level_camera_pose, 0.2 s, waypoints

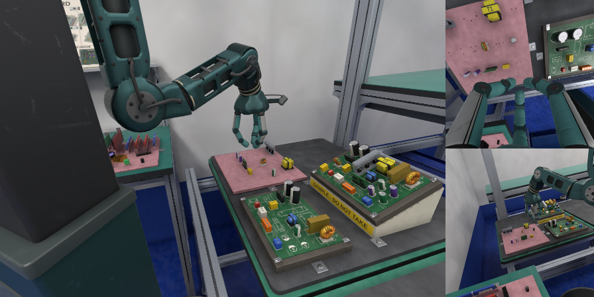R 73 241 591, 0 100 -4, -45 -3 -89, 16, tips 0 -17 153, 14 8 153, -14 8 152. Base. Camera 334, -3 40 92, 100 6 0
R518560398500600496455497411016t500500500i500500500m500500500 B500500500

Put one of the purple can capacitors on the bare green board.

R516566414500600498464499407017i500501500
